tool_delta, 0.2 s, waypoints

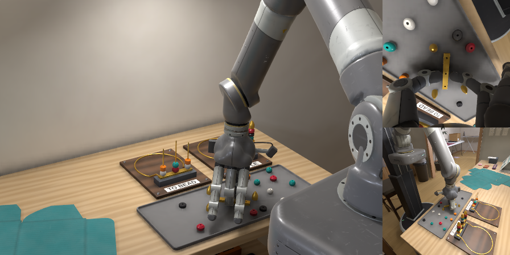R 123 768 1233, -2 99 -11, -18 -11 -98, 14, tips 0 -20 157, 30 124 157, 0 18 160, -30 125 157. Camera 782, 1 42 91, 100 -3 0

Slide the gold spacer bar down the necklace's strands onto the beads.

R500500502500500500501t500500500i500500500m500500500r500500499
